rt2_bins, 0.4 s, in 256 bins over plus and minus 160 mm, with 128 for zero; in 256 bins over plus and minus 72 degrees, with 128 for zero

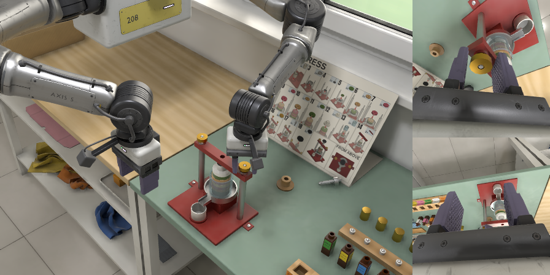R 471 -341 326, 0 0 -100, -100 0 0, 60. L 505 -51 204, 0 0 -100, -71 -70 0, 37. Base. Camera 1067 -728 994, -56 54 -63, 68 73 2

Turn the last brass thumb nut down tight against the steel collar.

0 128 128 128 128 128 128 91 128 128 128 128 128 213 155 128 128 128
